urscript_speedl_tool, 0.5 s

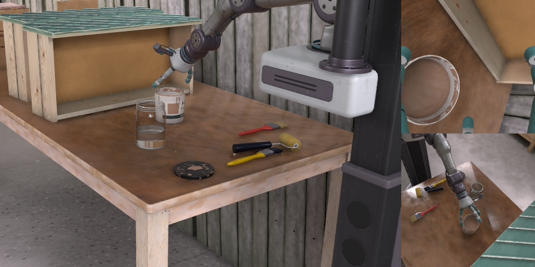R -88 372 1664, -47 56 68, 55 -42 73, 119, tips 0 -69 123, 59 34 123, -59 34 123. Camera 524, 1 32 95, 100 -3 0

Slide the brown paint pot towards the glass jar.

speedl(in_tool([0.000, -0.009, 0.005, -0.05, 0.13, -0.01]), a=5)
rq_move(0)
set_thumb([0.000, 0.000, 0.000])
set_index([0.000, 0.000, 0.000])
set_middle([0.000, 0.000, 0.000])
